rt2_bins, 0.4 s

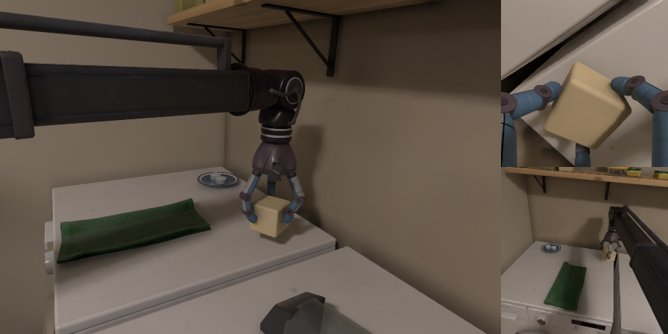R 254 -960 80, 0 0 -100, 88 47 0, 63, tips 0 -36 145, 37 19 146, -37 18 146. Camera -232 -607 362, 81 -50 -30, -51 -86 4

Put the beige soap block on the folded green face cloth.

0 151 157 128 128 128 111 167 128 128 128 128 128 128 128 128 128
